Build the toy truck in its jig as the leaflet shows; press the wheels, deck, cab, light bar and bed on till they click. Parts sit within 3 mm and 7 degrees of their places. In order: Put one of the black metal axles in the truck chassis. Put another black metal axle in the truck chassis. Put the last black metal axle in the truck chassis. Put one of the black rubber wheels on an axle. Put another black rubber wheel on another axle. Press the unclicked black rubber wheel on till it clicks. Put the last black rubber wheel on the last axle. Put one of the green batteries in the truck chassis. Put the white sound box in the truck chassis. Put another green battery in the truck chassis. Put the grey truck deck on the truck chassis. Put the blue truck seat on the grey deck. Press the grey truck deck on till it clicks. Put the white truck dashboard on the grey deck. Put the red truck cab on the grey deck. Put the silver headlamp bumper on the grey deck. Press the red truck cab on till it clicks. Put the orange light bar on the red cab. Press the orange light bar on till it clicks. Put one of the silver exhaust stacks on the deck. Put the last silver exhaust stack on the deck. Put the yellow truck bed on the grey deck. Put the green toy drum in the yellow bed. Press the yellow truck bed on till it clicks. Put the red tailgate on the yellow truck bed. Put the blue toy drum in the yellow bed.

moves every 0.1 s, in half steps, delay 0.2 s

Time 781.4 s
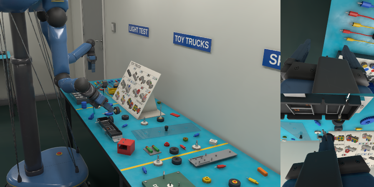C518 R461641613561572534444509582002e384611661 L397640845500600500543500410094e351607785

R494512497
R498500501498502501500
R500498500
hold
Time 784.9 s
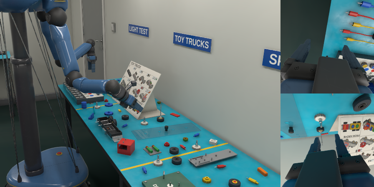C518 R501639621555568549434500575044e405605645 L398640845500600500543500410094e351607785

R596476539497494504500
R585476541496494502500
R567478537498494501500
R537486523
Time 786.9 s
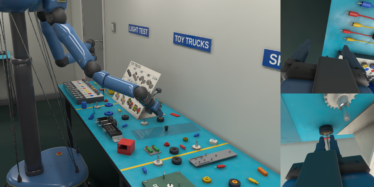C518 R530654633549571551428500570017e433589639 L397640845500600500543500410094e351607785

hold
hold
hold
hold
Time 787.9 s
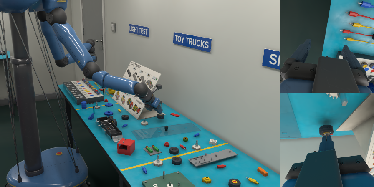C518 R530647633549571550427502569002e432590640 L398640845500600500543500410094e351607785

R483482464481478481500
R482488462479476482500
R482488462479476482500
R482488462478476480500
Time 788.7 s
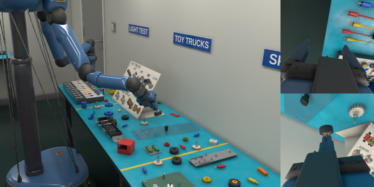C518 R521637616553571546415542532002e425593635 L397640845500600500543500410094e351607785

R477490465477476483500
R477488465477476483500
R475488466477476483500
R475488466477476483500
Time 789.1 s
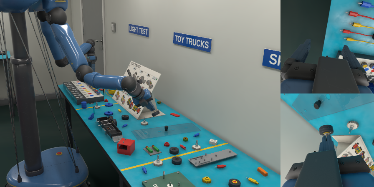C518 R517635609554572543418556510002e423593634 L398640845500600500543500410094e351607785

R474490469475474484500
R473488467475474484500
R474490469476476485500
R472490469476476485500
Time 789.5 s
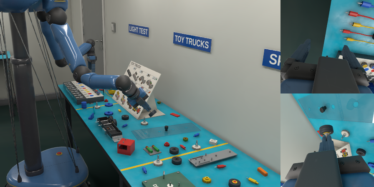C518 R510632601556573540428566481002e419594631 L397640845500600500543500410094e351607785

R471494472476476485500
R469502476476474485500
R469512480478474485500
R468516483478474485500
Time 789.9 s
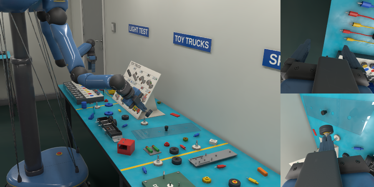C518 R504632595557573538442568455002e416595630 L397640845500600500543500410094e351607785

R469518485475474484500
R467518486475474484500
R467518486478474485500
R467516486478474485500
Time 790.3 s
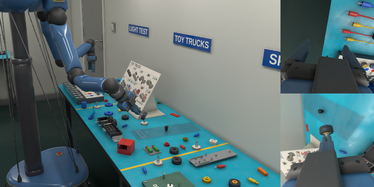C518 R498635591558573536459565436002e412597630 L398640845500600500543500410094e351607785

R468518490476474485500
R468516490476476485500
R469516489476476485500
R468516490476474485500
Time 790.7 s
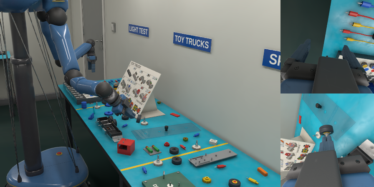C518 R490639589559572535481555419002e408599631 L397640845500600500543500410094e351607785

R468516490476474485500
R468516490476474485500
R468516492475474486500
R469514494475476486500
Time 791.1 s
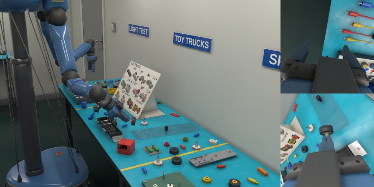C518 R483643586561572534503541409002e404601633 L397640845500600500543500410094e351607785

R468514495476476485500
R468516495476474485500
R468514495475474486500
R469514496475476486500
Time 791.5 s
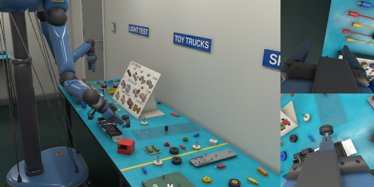C518 R476646585562571532525521405002e400603635 L398640845500600500543500410094e351607785

R471514497477478487500
R484508500486486491500
hold
R500500500
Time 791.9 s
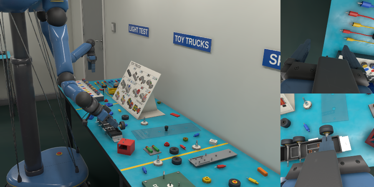C518 R470649584564570531542501409002e396604637 L397640845500600500543500410094e351607785

hold
R500500500
R498510501
R498522501499498498500
R498524501
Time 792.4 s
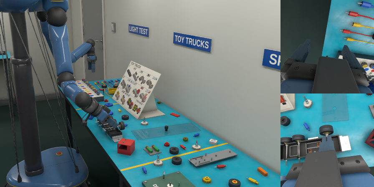C518 R470650584564570531543500410002e396605637 L398640845500600500543500410094e351607785

R500520500
R500516500
R498514501
R498508501
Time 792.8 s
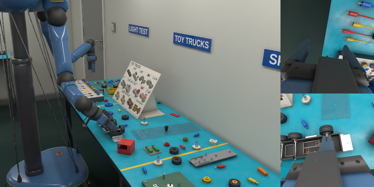C518 R469655584564570531544500410002e396604637 L398640845500600500543500410094e351607785

R500504500
hold
hold
R500498500500500500513
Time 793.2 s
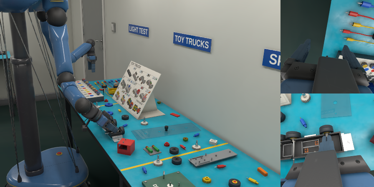C518 R469657584564570531544500410002e396604637 L397640845500600500543500410094e351607785

hold
hold
hold
R500496500
R500474500
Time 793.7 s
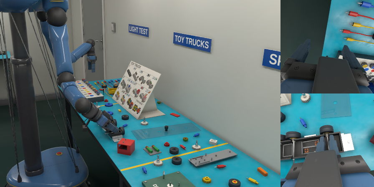C518 R469656584564570531544500410015e396604637 L397640845500600500543500410094e351607785

R504452503
R523438513504504503500
R548432526508506502500
R566434539510506502500
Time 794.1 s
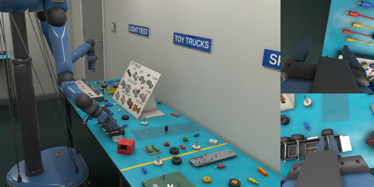C518 R470649585564570531543500410015e396605637 L398640845500600500543500410094e351607785

R576438548513508502540
R575442555514508501540
R572442562514508501540
R567440566514508501540
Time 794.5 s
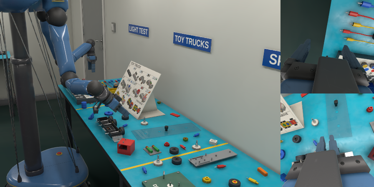C518 R487633596565569533537510408020e401604639 L398640845500600500543500410094e351607785

R565440570516506500532
R559440573516506500500
R555440577516506500500
R550442580516506500500
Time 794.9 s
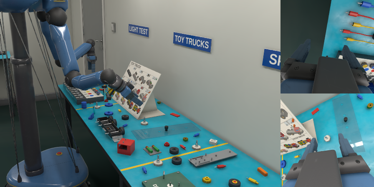C518 R500622609565566537532520407067e406604641 L397640845500600500543500410094e351607785

R544440583518506499500
R540440587518504499500
R535440590519502501500
R530440590519502501500
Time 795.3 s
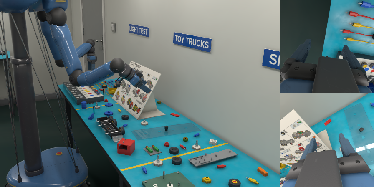C518 R511609627567561542528531409067e411603645 L398640845500600500543500410094e351607785

R524442591522502502500
R519442594522502502500
R514442594520502503500
R508442596521500505500
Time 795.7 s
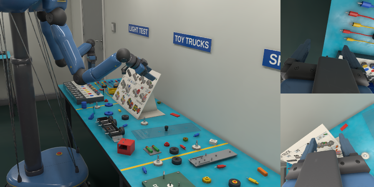C518 R517596648567556549525545415067e415602649 L398640845500600500543500410094e351607785

R503444598522498504500
R499448600523498506500
R496456602524498510500
R494476608522494515500
